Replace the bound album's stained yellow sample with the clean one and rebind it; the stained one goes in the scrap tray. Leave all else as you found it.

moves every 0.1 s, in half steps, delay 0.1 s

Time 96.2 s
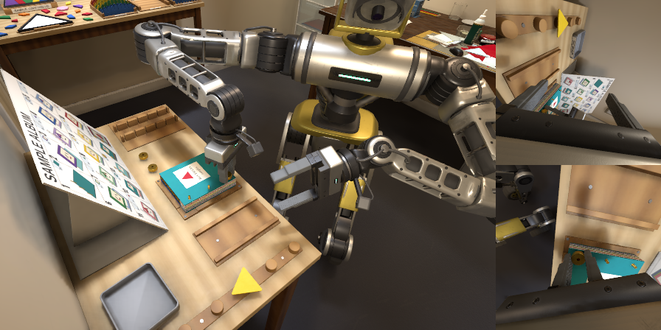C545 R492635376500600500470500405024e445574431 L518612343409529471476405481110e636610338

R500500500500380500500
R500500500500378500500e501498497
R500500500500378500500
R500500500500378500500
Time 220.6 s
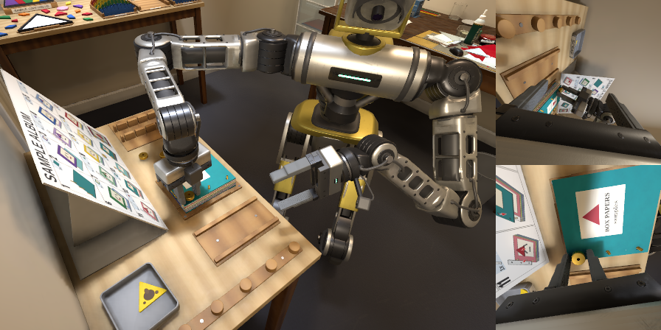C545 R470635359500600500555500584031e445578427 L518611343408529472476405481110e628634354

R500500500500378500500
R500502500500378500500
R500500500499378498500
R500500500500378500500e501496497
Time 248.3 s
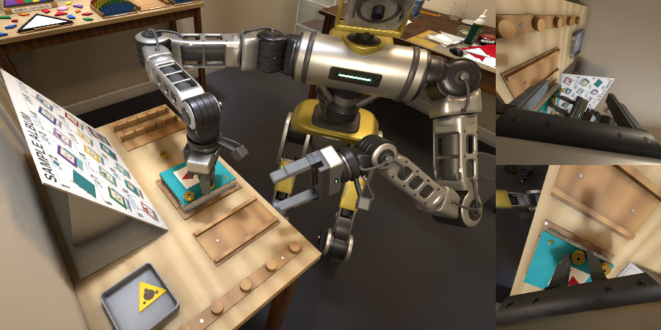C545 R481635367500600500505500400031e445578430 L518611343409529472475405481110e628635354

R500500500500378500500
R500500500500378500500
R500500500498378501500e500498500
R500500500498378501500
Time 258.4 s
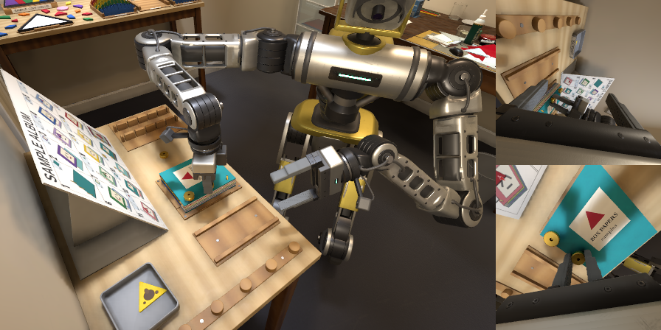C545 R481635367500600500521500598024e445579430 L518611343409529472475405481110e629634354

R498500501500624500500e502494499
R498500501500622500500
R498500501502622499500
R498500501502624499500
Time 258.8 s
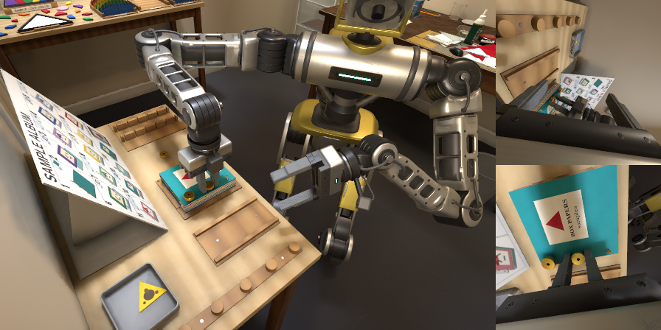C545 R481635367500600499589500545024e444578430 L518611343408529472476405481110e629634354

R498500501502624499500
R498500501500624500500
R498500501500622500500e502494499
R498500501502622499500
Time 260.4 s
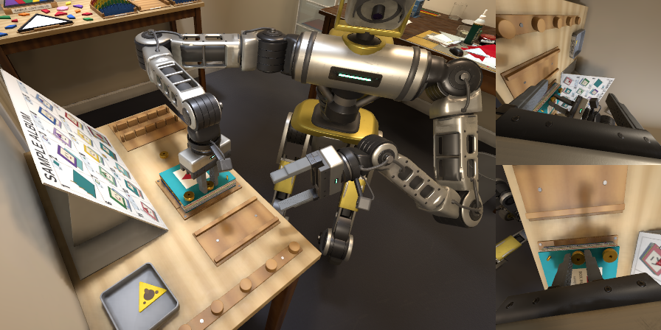C545 R481635367500600499431500427023e444579430 L518611343408529472476405481110e629634354

R500500500500500500500
hold
R500500500500492500500
R500500500500450500500
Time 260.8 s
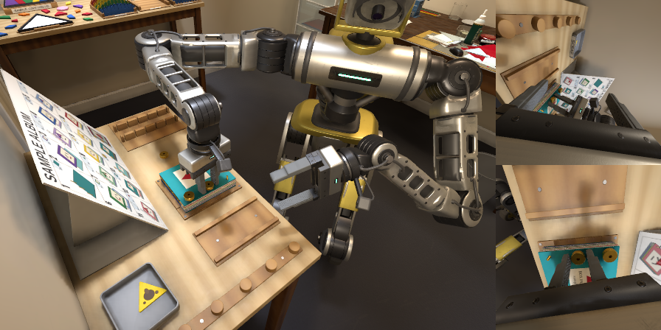C545 R481635368500600500431500427030e444579430 L518611343408529472476405481110e629634354

R500500500500406500500e501496497
R500500500500382500500
R499500498500378500500
R500502500500378500500
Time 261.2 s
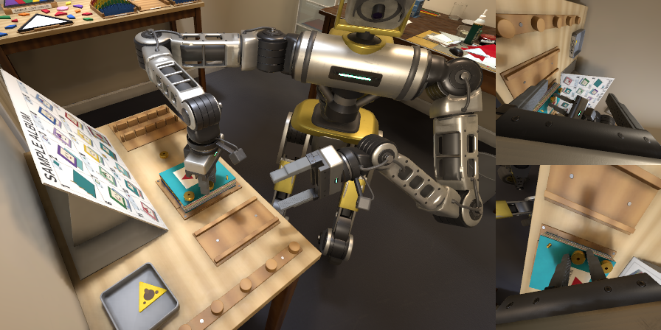C545 R481635367500600500493500400031e445579430 L518611343408529472476405481110e629634354

R500500500498378501500e501498502
R500500500498378501500
R500498500500378500500
R500500500500378500500
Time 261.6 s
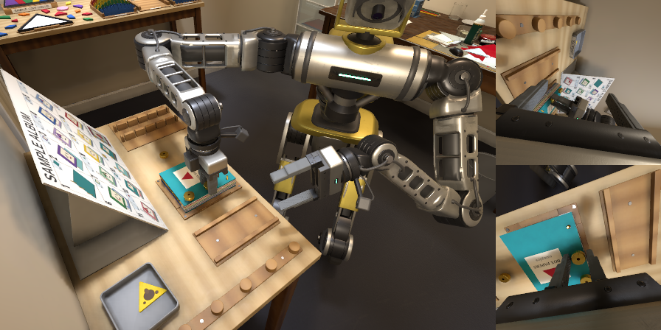C545 R481635367500600500580500441031e445579430 L518611343409529472475405481110e629634354

R500500500500378500500e499498503
R500500500500378500500
R500500500500378500500
R500500500500378500500
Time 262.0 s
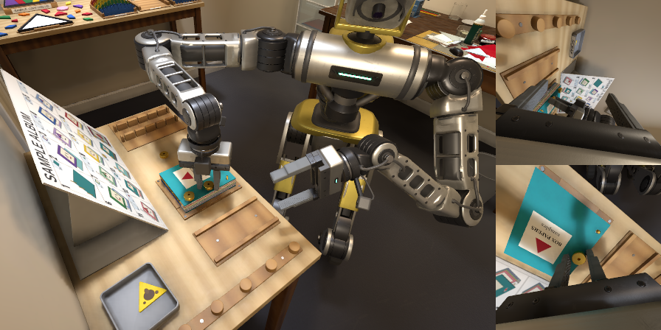C545 R481635367500600500599500515031e445579430 L518611343408529472476405481110e629634354

R500500500499378498500e501496504
R500500500500378500500
R500500500500378500500
R500500500500378500500
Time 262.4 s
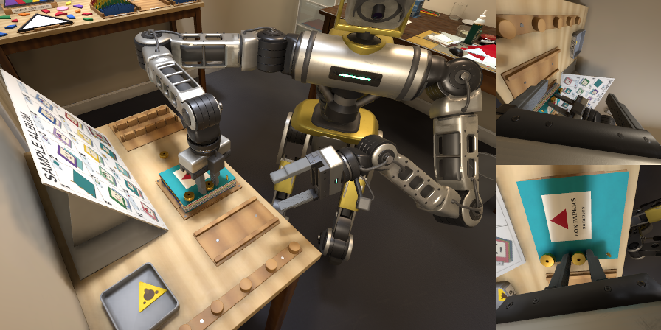C545 R481635367500600500550500586031e445579430 L518611343409529472475405481110e629634354

R500500500500378500500
R500500500500378500500e501494502
R500500500500378500500
R500500500500378500500
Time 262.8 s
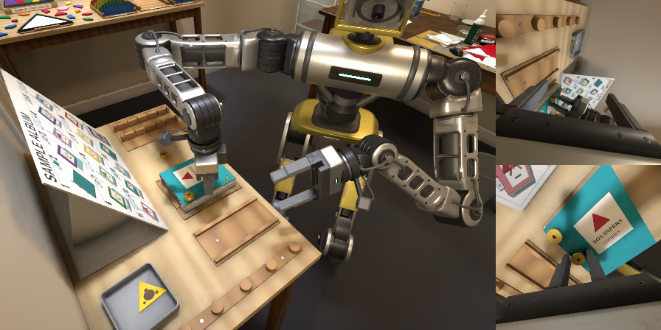C545 R481635367500600500464500593031e445578430 L518611343409529472475405481110e629634354

R500500500500378500500
R500500500500378500500
R500500500500378500500
R500500500500378500500e501494502
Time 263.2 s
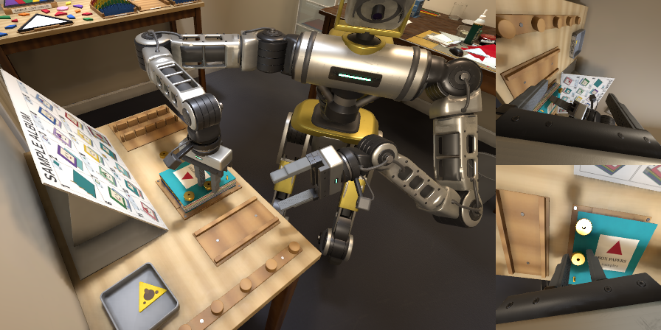C545 R481635367500600500405500530031e444579430 L518611343408529472476405481110e629634354

R500500500500386500469
R499500498500428500500
R500500500
R498500501500496500500
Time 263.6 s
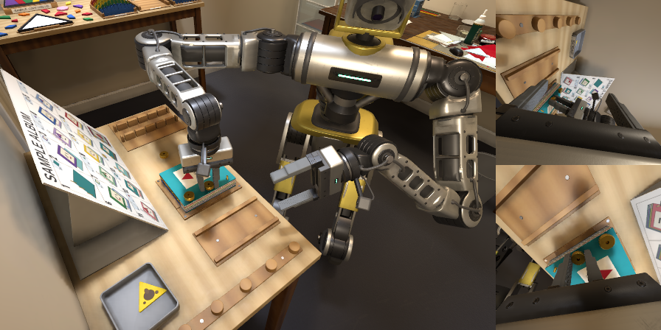C545 R481635367500600500406500465023e445579430 L518611343408529472476405481110e628634354

R498500501500508500500
R498500501500550500500
R498500501500596500500
R497500499500618500500
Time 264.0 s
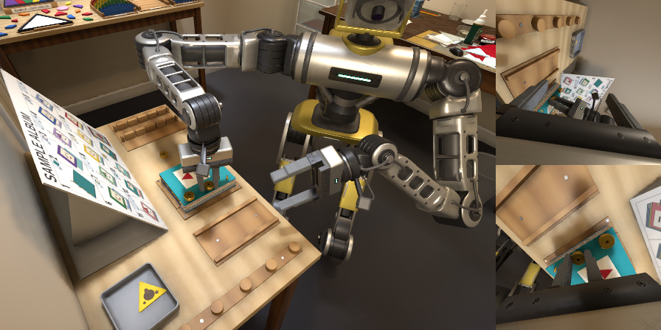C545 R481635367500600500401500488023e444579430 L518611343408529472476405481110e628634354

R497500499500624500500e501498497
R497500499500624500500
R497500499500624500500
R498500501500624500500
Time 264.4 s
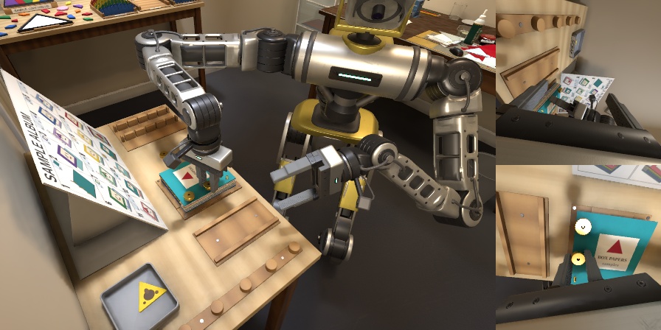C545 R481635367500600500428500569023e444579430 L518611343408529472476405481110e629634354

R498500501500624500500e502496499
R497500499500624500500
R497500499500624500500
R497500499500624500500
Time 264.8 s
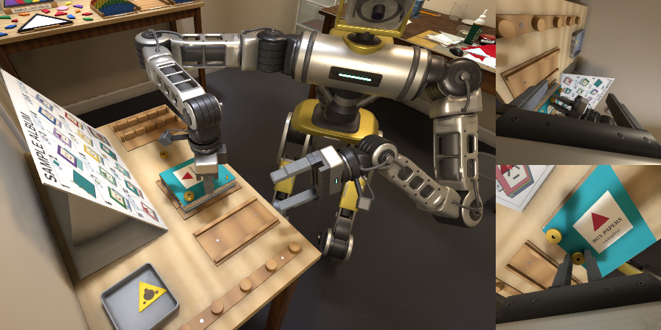C545 R481635367500600500509500600023e444579430 L518611343408529472476405481110e629634354

R498500501500624500500e502496499
R498500501500624500500
R498500501502624499500
R498500501502624499500
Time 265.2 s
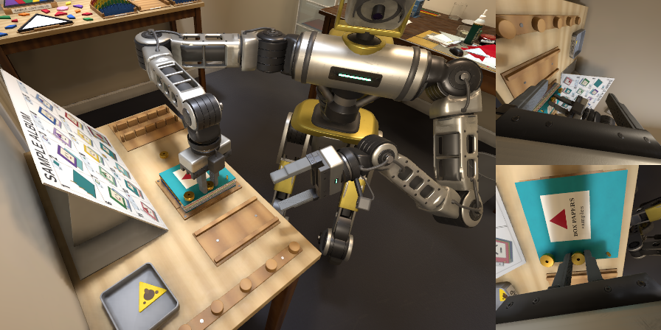C545 R481635367500600499584500555023e444579430 L518611343409529472475405481110e629634354

R498500501502624499500
R498500501500624500500e502494499
R497500499500624500500
R497500499500624500500
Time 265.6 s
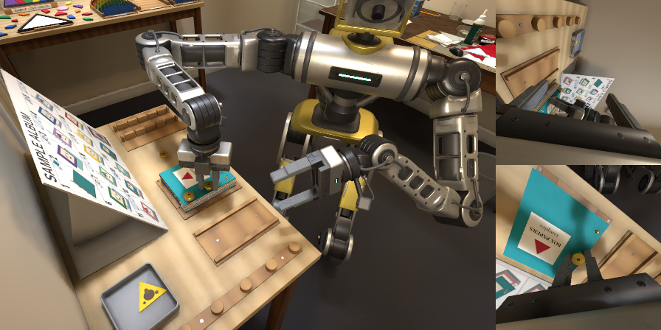C545 R481635368500600500595500469023e445578430 L518611343408529472476405481110e629634354

R498500501502624499500
R498500501502624499500
R498500501501624502500e501496497
R497500499501624502500
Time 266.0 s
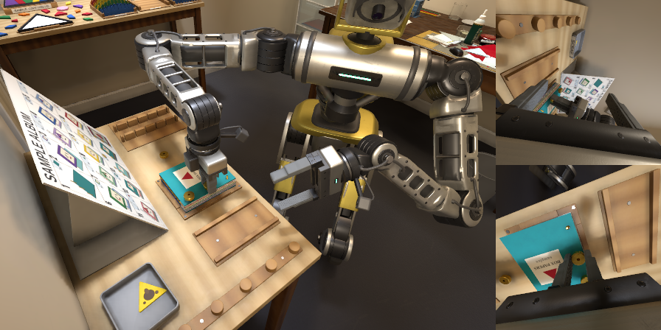C545 R481635368501600500535500406023e444579430 L518611343408529472476405481110e629634354

R497500499500624500500
R498500501500624500500
R498500501502614499500e502496499
R498500501502574499500
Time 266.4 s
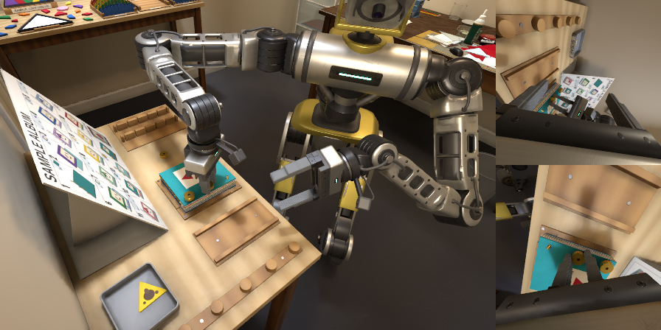C545 R481635367500600499449500414023e444579430 L518611343408529472476405481110e629634354

hold
hold
hold
R498500501501502502510
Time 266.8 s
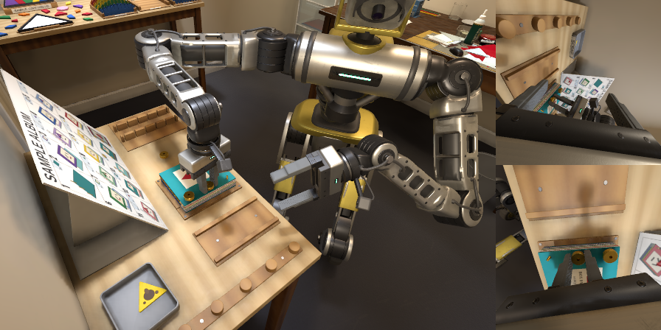C545 R481635367501600500432500427023e444578430 L518611343408529472476405481110e629634354

R498500501501502502508
R500500500
hold
R500500500500474500500
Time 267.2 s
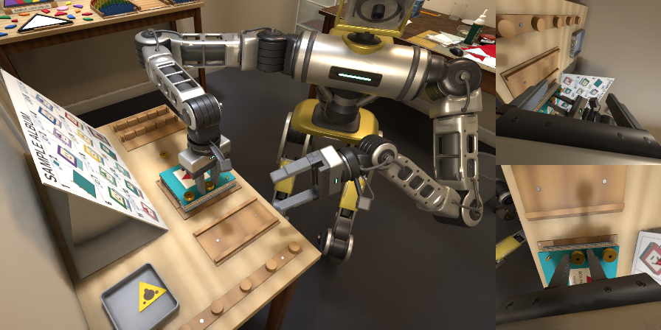C545 R481635367500600500431500428031e445578430 L518611343408529472476405481110e629634354

R500500500500428500500
R500500500500394500500
R500500500500382500500
R500500500500382500500e502496499
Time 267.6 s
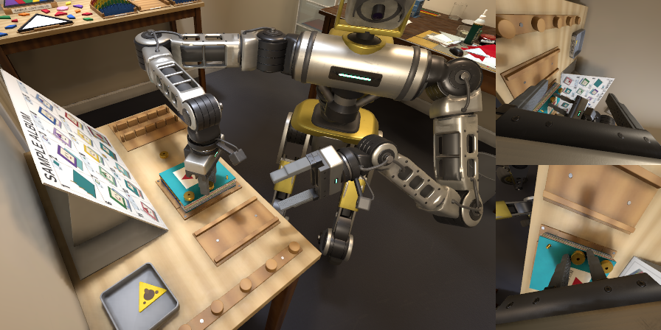C545 R481635368500600500491500400031e444579430 L518611343408529472476405481110e629634354

R500500500500382500500
R500500500500382500500
R500500500500382500500
R500500500500382500500
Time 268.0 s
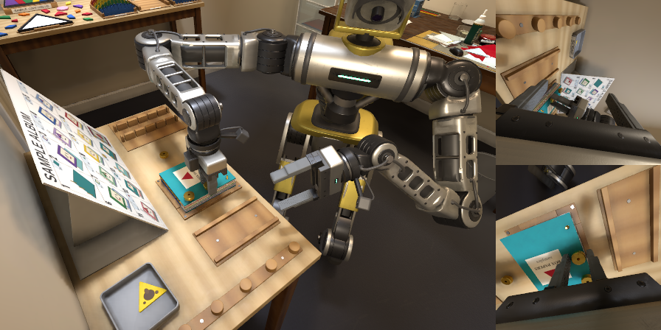C545 R481635368500600500570500428031e445579430 L518611343409529472475405481110e628634354

R500500500500382500500e500496500
R500500500500380500500
R500500500500380500500
R500500500500382500500
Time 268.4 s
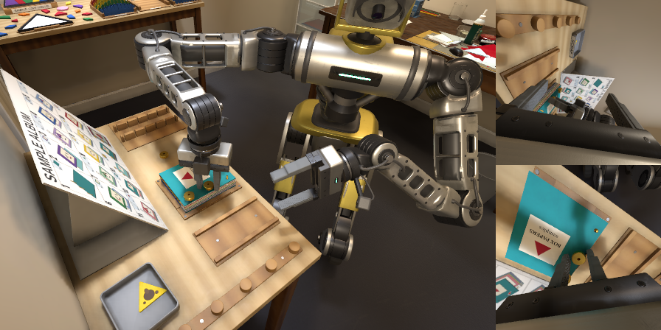C545 R481635368500600500600500508031e445579430 L518611343408529472476405481110e629634354

R500500500500382500500
R500500500500382500500e501494502
R500500500500382500500
R499500498499382498500
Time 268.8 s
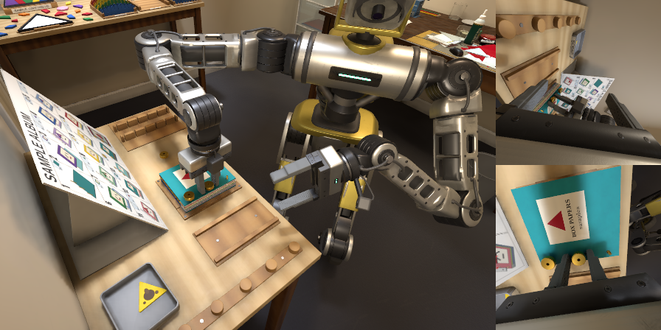C545 R481635367499600500559501581031e445578430 L518611343409529472475405481110e629634354

R500500500499382498500
R500500500500382500500
R500500500500382500500
R500500500500382500500e502494499
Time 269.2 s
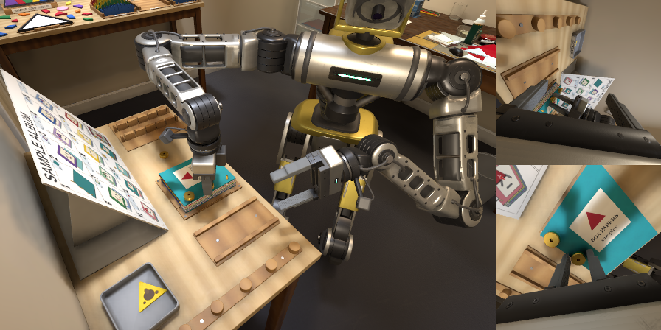C545 R481635367500600500476500597031e445579430 L518611343408529472476405481110e629634354

R500500500500382500500
R500498500500406500469
R500500500500452500500
hold
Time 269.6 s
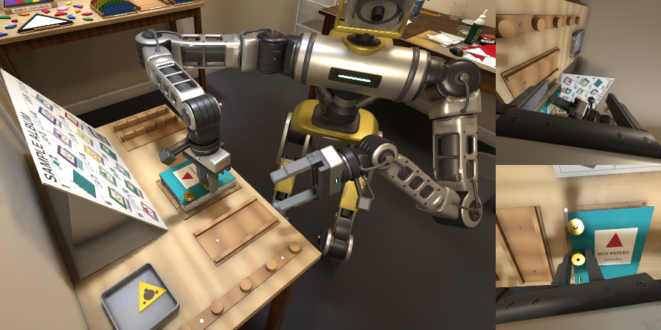C545 R481635367500600500423500563023e445579430 L518611343408529472476405481110e628634354

hold
R500500500500528500500
R500500500500574500500
R500500500500606500500
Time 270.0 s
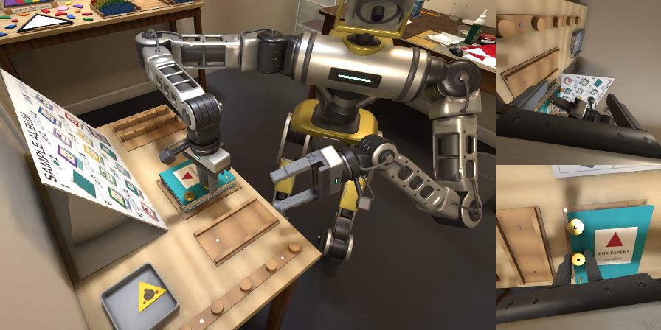C545 R481635367500600500440500580023e445579430 L518611343408529472476405481110e628634354

R500500500500616500500
R500500500500618500500e500496500
R500500500500618500500
R500500500500618500500
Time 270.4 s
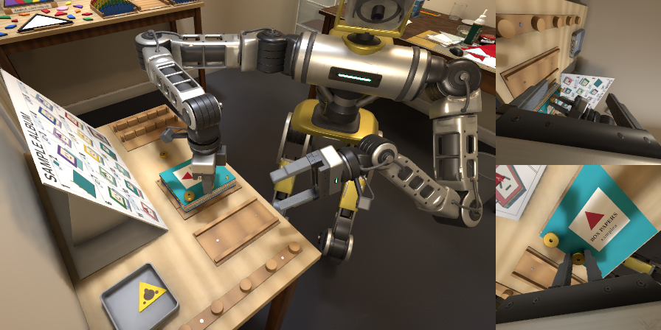C545 R481635368500600500521500598023e444579430 L518611343408529472476405481110e629634354

R500500500502618499500
R499500498502620499500e501496497
R499500498500620500500
R499500498500618500500
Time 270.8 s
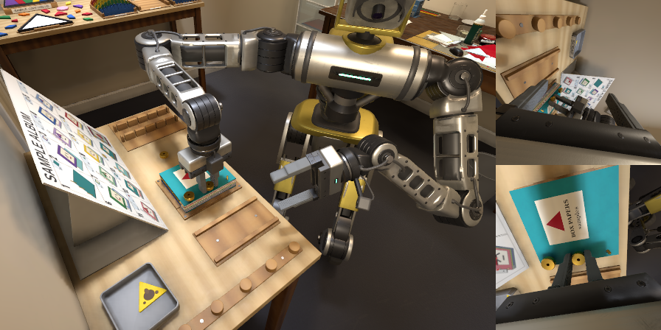C545 R481635368500600500589500546023e445579430 L518611343408529472476405481110e629634354

R499500498500618500500
R497500499500618500500
R497500499500620500500e502496499
R497500499501620502500
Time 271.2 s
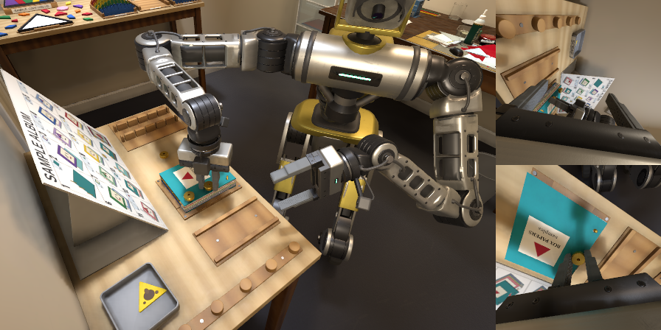C545 R481635367500600500593500463023e445579430 L518611343408529472476405481110e629634354

R497500499501620502500
R498500501500620500500
R498500501500620500500e501496502
R500500500502622499500
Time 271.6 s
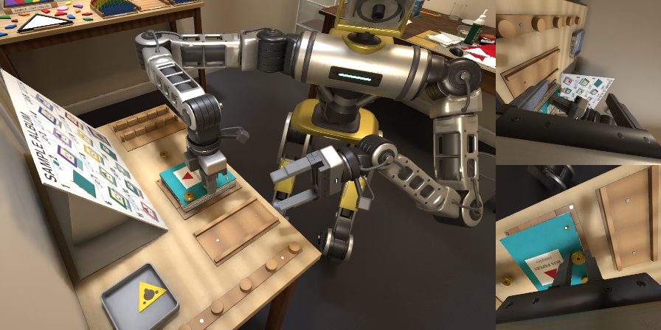C545 R481635367500600500533500405024e445579430 L518611343408529472476405481110e629634354

R500500500502622499500
R500500500500620500500
R500500500500620500500
R500500500500596500500e501494502
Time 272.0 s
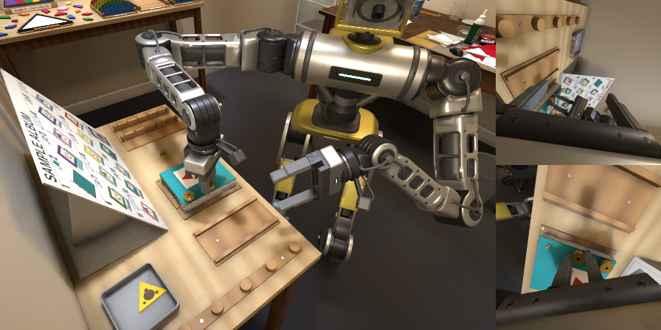C545 R481635368500600500448500414024e444579430 L518611343408529472476405481110e629634354

R500500500500548500500
R499500498500516500500
hold
hold
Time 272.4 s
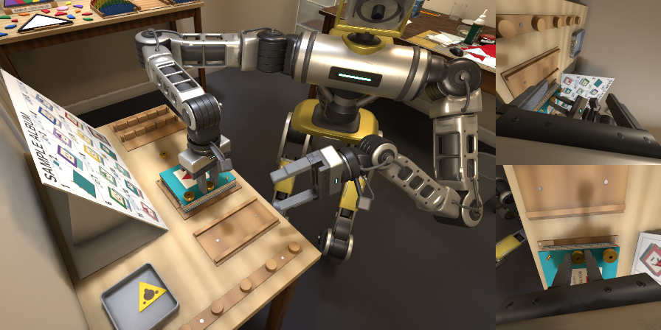C545 R481635368500600500432500427024e445578430 L518611343408529472476405481110e629634354

R500500500500502500516
hold
hold
hold
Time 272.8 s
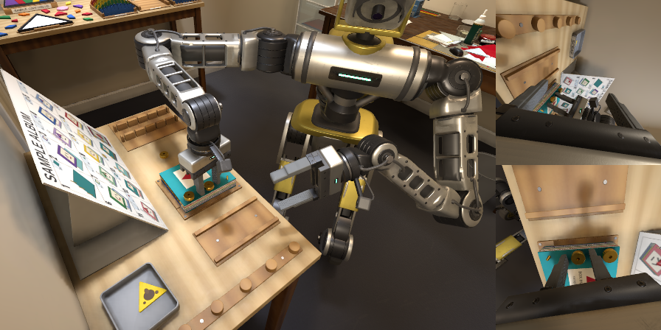C545 R481635367500600500431500428040e445578430 L518611343408529472476405481110e629634354

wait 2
R500488500500454500500
R497476503500408500500
R484468514500388500500
R469470532500388500500
